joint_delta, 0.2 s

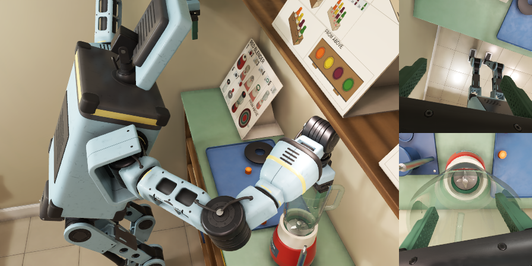R joints 127 62 -81 88 -85 109 -160, 509 -428 1085, 1 0 -100, -12 99 0, 86. L joints 16 139 38 103 143 -96 37, 381 288 1252, 0 0 -100, 0 -100 0, 110. Torso joints 417. Base. Camera 48 -1000 1889, 20 73 -65, 96 -28 -1

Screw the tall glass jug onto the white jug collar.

R488506499510495486503509 L501499500501500500500500 B500500500
